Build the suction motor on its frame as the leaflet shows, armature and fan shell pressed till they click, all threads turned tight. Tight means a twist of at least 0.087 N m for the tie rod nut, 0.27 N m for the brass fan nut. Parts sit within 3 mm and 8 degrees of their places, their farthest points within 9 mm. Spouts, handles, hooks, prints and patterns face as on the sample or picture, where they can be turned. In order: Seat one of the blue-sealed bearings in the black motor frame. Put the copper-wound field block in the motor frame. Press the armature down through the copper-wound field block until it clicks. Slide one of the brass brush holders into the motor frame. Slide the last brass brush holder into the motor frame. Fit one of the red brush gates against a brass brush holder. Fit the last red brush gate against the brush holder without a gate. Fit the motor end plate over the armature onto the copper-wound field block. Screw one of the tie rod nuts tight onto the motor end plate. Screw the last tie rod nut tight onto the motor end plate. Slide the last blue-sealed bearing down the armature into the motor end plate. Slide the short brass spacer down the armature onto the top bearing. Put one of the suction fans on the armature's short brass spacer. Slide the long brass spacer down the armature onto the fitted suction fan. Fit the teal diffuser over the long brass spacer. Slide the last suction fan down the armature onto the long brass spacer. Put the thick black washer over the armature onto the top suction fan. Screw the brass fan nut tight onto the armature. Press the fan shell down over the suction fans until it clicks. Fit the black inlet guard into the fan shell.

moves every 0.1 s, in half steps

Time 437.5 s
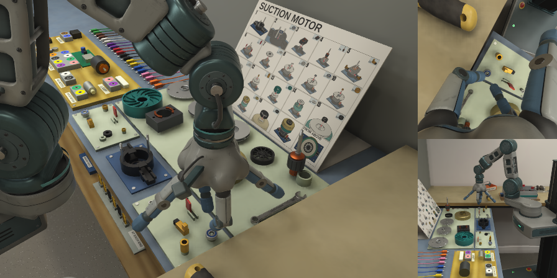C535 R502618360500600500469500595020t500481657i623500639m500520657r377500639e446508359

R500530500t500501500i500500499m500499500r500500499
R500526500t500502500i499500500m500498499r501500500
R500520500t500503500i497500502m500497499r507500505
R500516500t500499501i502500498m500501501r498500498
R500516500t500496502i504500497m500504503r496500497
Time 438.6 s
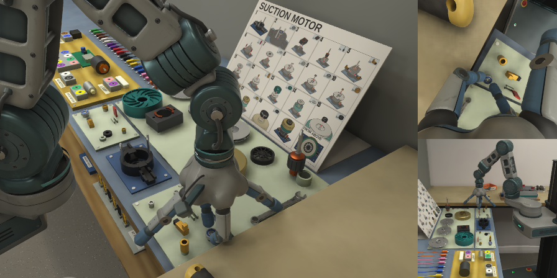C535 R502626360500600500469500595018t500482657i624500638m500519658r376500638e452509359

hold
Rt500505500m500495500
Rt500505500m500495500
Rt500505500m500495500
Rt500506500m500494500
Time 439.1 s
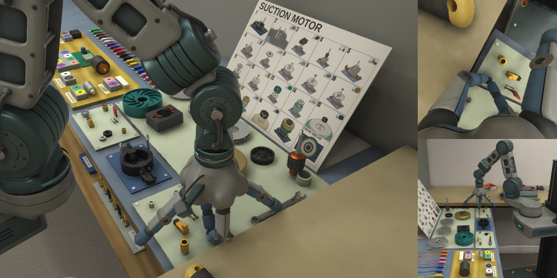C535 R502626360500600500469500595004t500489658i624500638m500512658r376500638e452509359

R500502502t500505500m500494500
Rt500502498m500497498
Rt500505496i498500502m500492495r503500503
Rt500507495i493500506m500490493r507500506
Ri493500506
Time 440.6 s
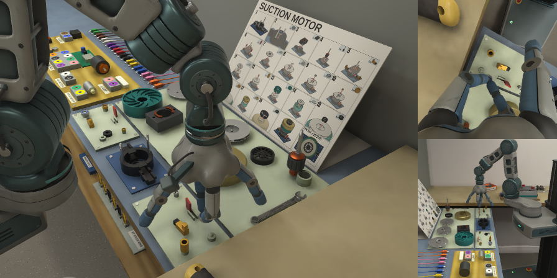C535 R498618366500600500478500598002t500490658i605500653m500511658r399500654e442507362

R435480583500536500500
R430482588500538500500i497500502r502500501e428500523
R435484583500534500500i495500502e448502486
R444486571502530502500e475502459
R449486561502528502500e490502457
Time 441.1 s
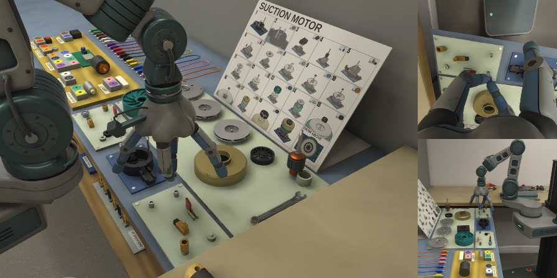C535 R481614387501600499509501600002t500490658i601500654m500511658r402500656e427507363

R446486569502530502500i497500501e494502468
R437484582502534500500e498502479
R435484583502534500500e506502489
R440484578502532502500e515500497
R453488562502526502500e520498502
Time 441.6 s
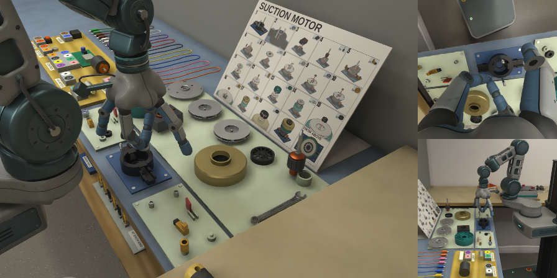C535 R465610407501600499538500592002t500490658i598500655m500511658r402500656e427507358

R467492543502518502500e517498505
R481494523502510502500e509498504
hold
R500500502
hold
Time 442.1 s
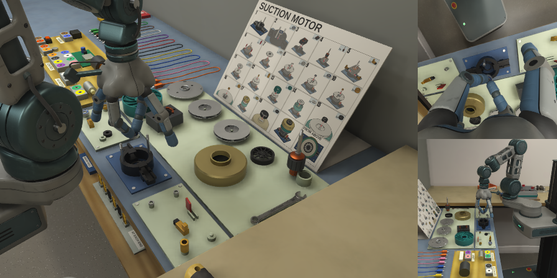C535 R460608412500600500546500589002t500490658i598500655m500511658r402500656e429507358

hold
hold
R500514500
R500528500e516496511
R500538498e523496517
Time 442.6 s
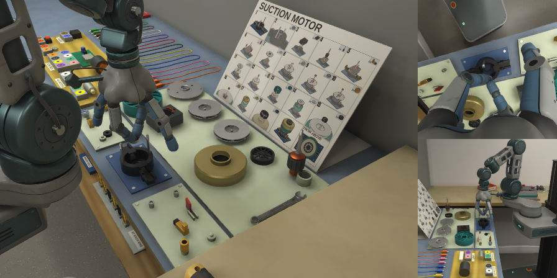C535 R461611413500600500546500589002t500490658i598500655m500511658r402500656e431507360

R500542498e522498521
R500548500e523500529
R500552500e522502533
R500546498e521504529
R500536500e516506521
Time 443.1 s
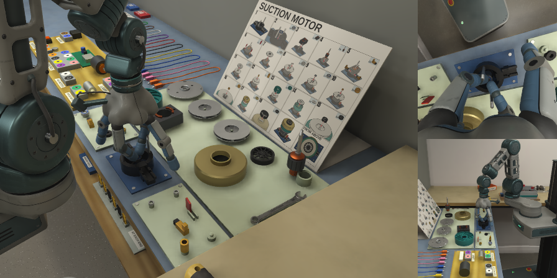C535 R461625412500600500546500589002t500490658i598500655m500511658r402500656e437507368

R500524500e510506512
R500514500
R500506500
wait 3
Rt500506497i502500499m500491495r498500499
Rt500501498i511500494m500496497r488500493
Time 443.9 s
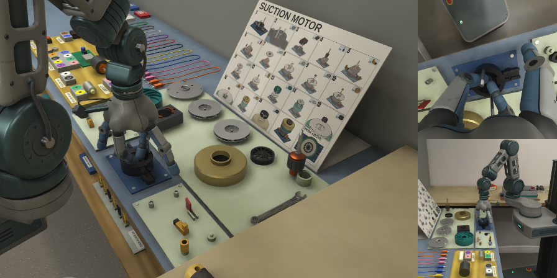C535 R461628412500600500546500589002t500490658i598500655m500511658r402500656e439508370

Rt500497499i520500488m500502499r479500487
Rt500495500i519500488m500504500r481500488
Rt500494501i514500490m500505501r486500490
Ri510500492r490500492
R500500498t500494502m500505501
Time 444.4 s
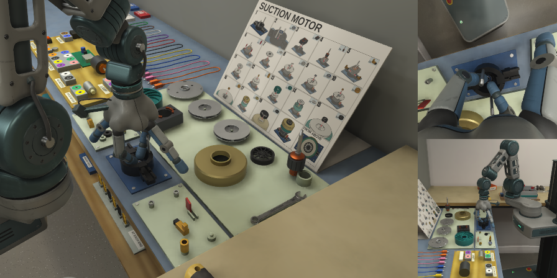C535 R461627412500600500546500589006t500488656i620500642m500512656r380500641e439508370

R500498498t500494502
R500496498m500506502
Rt500494502m500506502
Rt500494502m500505502
Rt500496502m500503501
Rt500501500i498500502m500496499r501500501
Rt500507497i495500504m500488494r504500503
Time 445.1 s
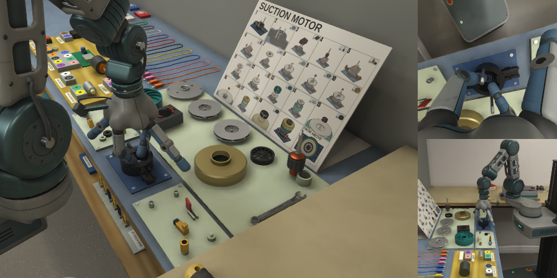C535 R461627412500600500546500589010t500485656i624500638m500515657r376500638e439508369

Rt500513493i493500506m500479488r507500506
Rt500516490i493500506m500476483r507500506
Ri493500505m500481487r507500505
R500500502t500497504i506500495m500505505r494500495
Ri508500493
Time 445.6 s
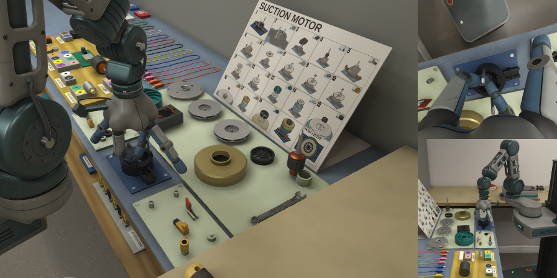C535 R461627412500600500546500589000t500491654i616500645m500506653r384500644e439508369

R500500500t500498504m500504505
Rt500503501m500499502r497500497
Rt500505500m500497501
R500498502t500504498m500496498
Rt500511494i498500502m500484491r504500504
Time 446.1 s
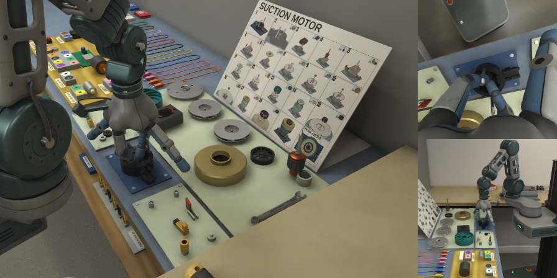C535 R461627412500600500546500589000t500492658i624500638m500508658r376500638e439508369

Rt500509495i493500506m500486492r507500506
Rt500503499i493500506m500495498
Rt500502499i493500506m500496498r507500505
Ri494500504m500496498r507500505
R500502500i496500503r507500505
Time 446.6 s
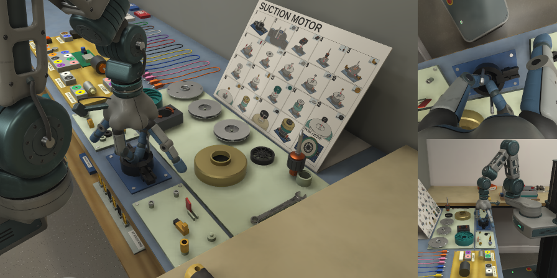C535 R461627412500600500546500589000t500492657i616500645m500508657r385500645e438508369

R500504500i498500501
R498506500t500502499i497500502r502500502
R498508500e502506498
R500510500m500496498e504508501
R500512498t500504498m500494497r498500499e504508503
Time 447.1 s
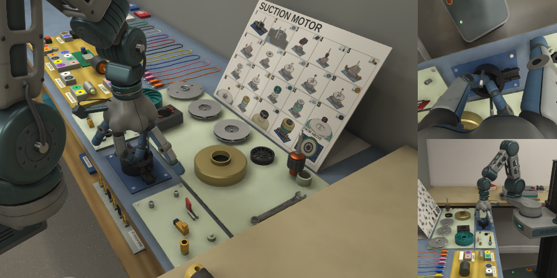C535 R460628413500600500546500589000t500492657i612500648m500507657r389500649e439509370

R500516500t500511493m500483489r498500498
R500518498t500518488i496500502m500473481r499500499
R500516498t500518488i494500504m500473480
R500500500500500500500t500518489i493500504r502500501
R500500498i493500504m500473481r506500504
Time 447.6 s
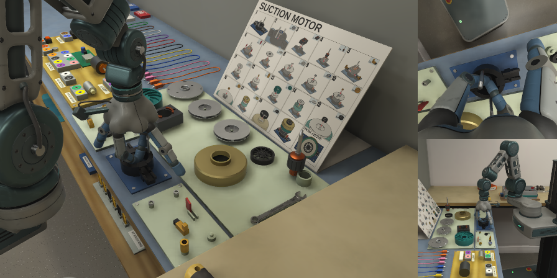C535 R460629413500600500546499589000t500493656i608500651m500506656r388500648e439509370

Ri493500504r507500505
Ri493500503r507500505
Rr504500502
Rr498500499
Ri499500501r496500497
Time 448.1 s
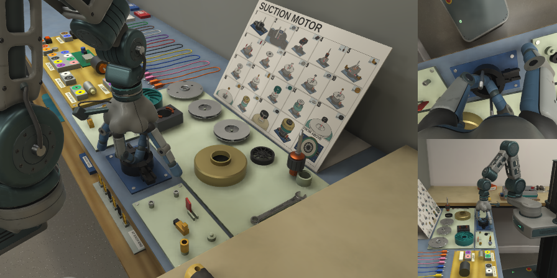C535 R461629413500600501546499589000t500493656i598500655m500506656r395500653e439509370

R500490498t500513492i506500498m500479486r493500495
R500478498t500502497i513500493m500495495r489500491
R500460500t500493501i520500487m500507500
R500446502t500492501i518500487m500509501
R500438502498500502500i515500488r494500495
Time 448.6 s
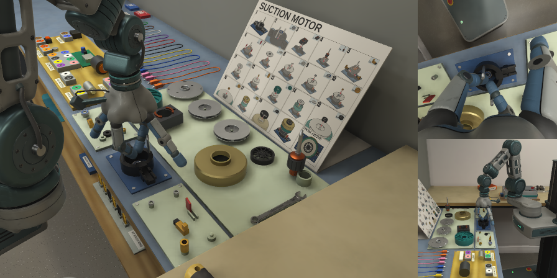C535 R460621412500600501546499589003t500488657i615500645m500510656r383500644e436508364

R500438500i508500494r494500495
R500450500i504500497r495500495
R500466500i502500498
R502484502r498500498
R502494502
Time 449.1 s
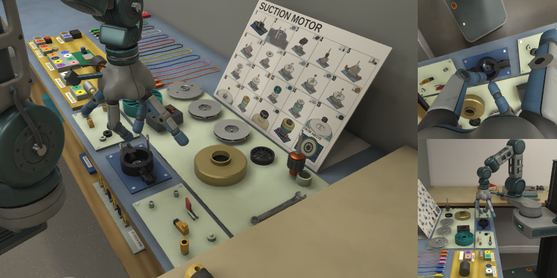C535 R461610412500600500546500589011t500485657i624500638m500515657r377500639e433507358

hold
hold
hold
Rt500490504i497500503m500510504r503500503
Rt500466508i487500510m500534508r512500510
Rt500442506i477500516m500560505r523500516
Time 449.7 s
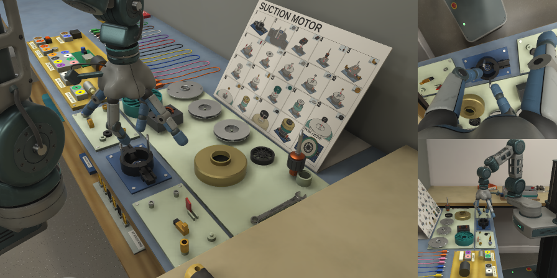C535 R461610412500600500546501589050t500464664i618500644m500533663r382500644e433507358

Rt500438498i473500516m500567497r526500516
Rt500453492i480500511m500550493r521500511
hold
Rm500511496r505500502
hold
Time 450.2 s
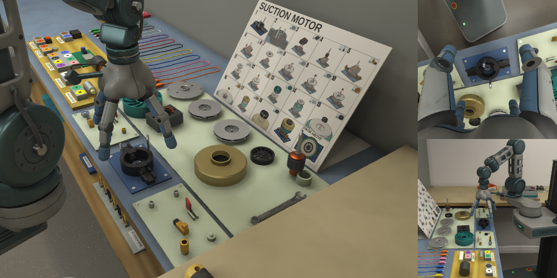C535 R461610412500600500546501589160t500407658i594500657m500592658r406500657e433507358

Rt500504500i494500500m500497499r505500500
R502492509500494500500t500512500i487500500m500489499r512500500
R506486520500484500500t500512500r512500500
R516486542500464500500t500511500i489500500m500489500r511500500
R524492564500446500500t500511500i489500500m500489500r511500500
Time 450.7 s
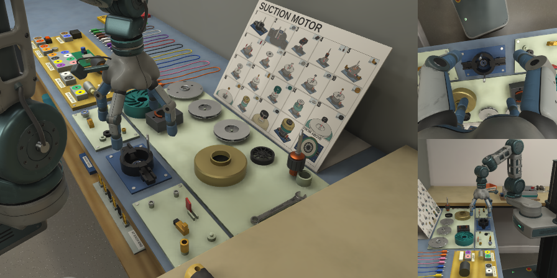C535 R463607419500600500529500596140t500421658i580500658m500580658r420500658e434507361

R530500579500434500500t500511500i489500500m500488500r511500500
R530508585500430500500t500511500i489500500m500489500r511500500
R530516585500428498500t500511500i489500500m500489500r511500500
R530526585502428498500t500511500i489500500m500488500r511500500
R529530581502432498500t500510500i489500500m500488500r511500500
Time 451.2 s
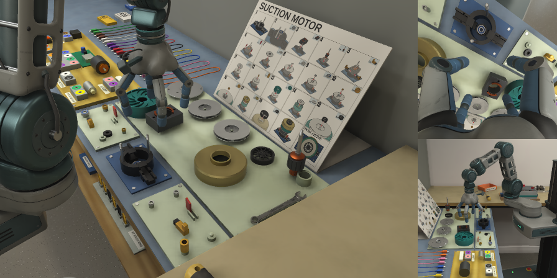C535 R470610439500600499471501596109t500437658i566500658m500565658r434500658e443511382

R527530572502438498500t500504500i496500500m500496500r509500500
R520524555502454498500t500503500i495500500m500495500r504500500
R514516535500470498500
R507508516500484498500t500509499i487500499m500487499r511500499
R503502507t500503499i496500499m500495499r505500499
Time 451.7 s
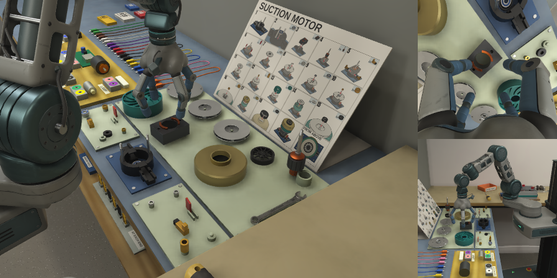C535 R475616451500600499438501578087t500447657i554500657m500553657r446500658e448515395

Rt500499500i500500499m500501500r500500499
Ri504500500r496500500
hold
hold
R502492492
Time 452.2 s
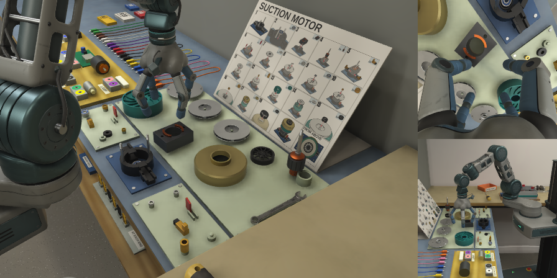C535 R475616451501600500438500578094t500444658i556500657m500556658r444500657e448515395

R503488482
R510492461
R515502444
R517506434
R516506438500500502500
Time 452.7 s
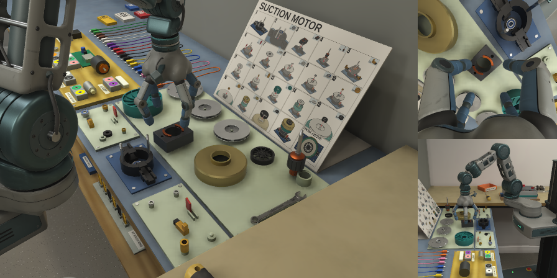C535 R478615440501600500438500578094t500444658i556500657m500556658r444500657e447513386

R511504453
R508504469
R505502485500500500500
R503500494
hold
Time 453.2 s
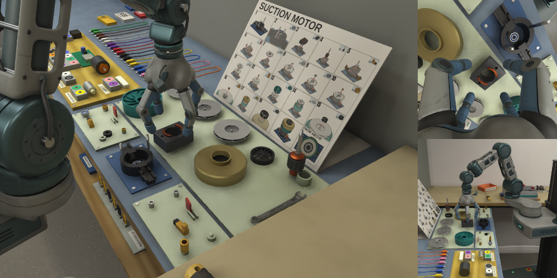C535 R480616433500600500438500578094t500444658i556500657m500556658r444500657e447512381

hold
R500514502
R500528502e509512508
R500536502
R500536500
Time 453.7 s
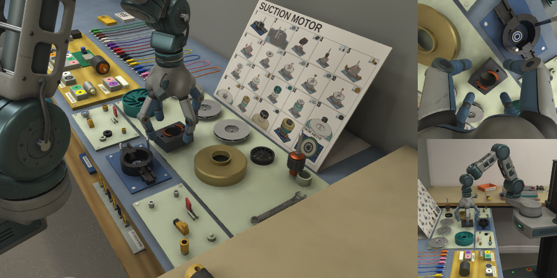C535 R480621433500600500438500578094t500444658i556500657m500556658r444500657e449514383

R500532500
R500522500
R500510500
R500504500
hold
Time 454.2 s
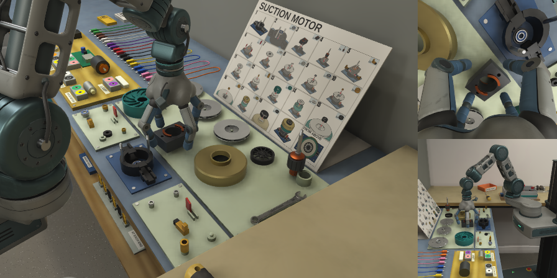C535 R480626433500600500438500578094t500444658i556500657m500556658r444500657e450516385

hold
Rt500505500i495500500m500495500r505500500
hold
Rt500505500i495500500m500495500r505500500
Rt500505500i495500500m500495500r505500500
Rt500505500i495500500m500495500r505500500
